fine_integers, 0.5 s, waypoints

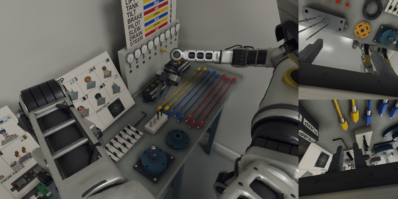R 520 -129 83, 4 62 -78, -100 7 1, 22. L 387 406 317, 0 0 -100, 0 -100 0, 110. Base. Camera 117 502 735, 45 -60 -67, -82 -57 -4
51981,-12931,8349,-17551,18960,6249,2217,38686,40558,31715,-31415,-6,-9,11000,0,0,0

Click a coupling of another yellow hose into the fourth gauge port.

52054,-13144,1741,-17705,18611,6334,2217,38669,40572,31712,-31417,-6,-7,11000,19,-1,4
